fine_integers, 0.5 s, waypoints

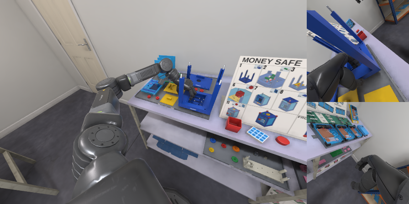R 515 -353 137, 1 -3 -100, 73 -69 2, 44, tips 15 17 124, 23 76 125, 6 77 125, -10 40 66, -22 39 60. L 509 375 53, 13 -6 -99, -44 89 -12, 38, tips 14 -21 124, 24 -73 125, 6 -74 125, -10 -43 56, -22 -42 51. Base. Head 55 38. Camera 120 72 477, 35 64 -68, 81 -57 -13
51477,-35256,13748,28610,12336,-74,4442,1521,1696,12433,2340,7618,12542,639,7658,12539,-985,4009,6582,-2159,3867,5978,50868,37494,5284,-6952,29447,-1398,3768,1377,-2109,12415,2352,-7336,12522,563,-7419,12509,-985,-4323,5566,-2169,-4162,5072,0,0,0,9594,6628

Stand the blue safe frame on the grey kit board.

51467,-35265,13747,28609,12335,-74,4446,1528,1690,12434,2336,7612,12543,635,7616,12539,-986,4011,6597,-2140,3868,5982,50829,37774,3718,-6916,29467,-1559,2308,1797,-6106,10824,2155,-5196,11908,516,-5240,11633,-996,-4348,5545,-2135,-4163,5074,2,1,0,9572,6628
